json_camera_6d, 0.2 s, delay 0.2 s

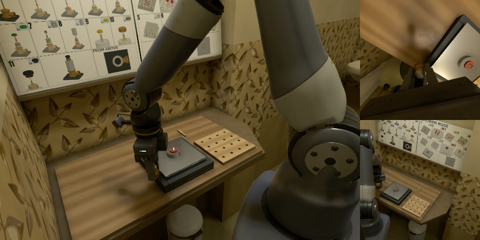R -71 137 590, 5 88 47, 10 -47 88, 29. Base. Camera 492, -5 -88 -47
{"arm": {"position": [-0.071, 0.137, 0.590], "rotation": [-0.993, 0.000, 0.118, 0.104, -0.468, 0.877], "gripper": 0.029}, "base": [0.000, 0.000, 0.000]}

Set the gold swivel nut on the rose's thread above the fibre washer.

{"arm": {"position": [-0.052, 0.104, 0.629], "rotation": [-0.985, 0.126, -0.122, -0.166, -0.451, 0.877], "gripper": 0.000}, "base": [0.000, 0.000, 0.000]}
